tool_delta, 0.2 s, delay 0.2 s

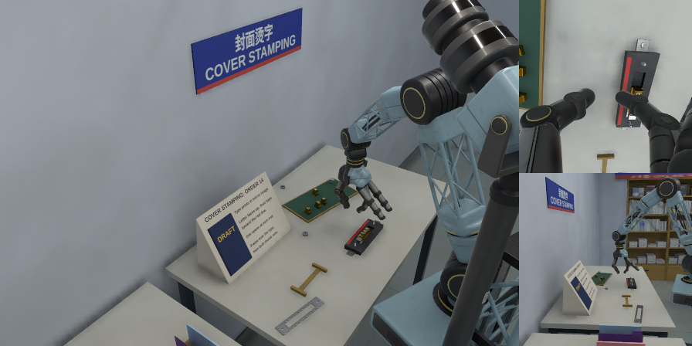R 331 973 1302, 5 100 -6, 79 -8 -60, 29, tips 0 -27 176, 30 124 157, 0 25 178, -30 124 157. Base. Camera 1067, -1 53 85, 100 2 0

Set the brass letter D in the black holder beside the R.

R534397494502501498501t500500500i500499500m500500500r500500500 B500500500
